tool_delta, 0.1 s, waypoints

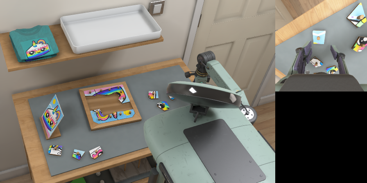R 449 1388 1393, 0 100 0, -5 0 -100, 59. Base. Camera 1463, 7 71 70, 100 -9 0

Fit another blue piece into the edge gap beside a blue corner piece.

R519490512501501503500 B500500500
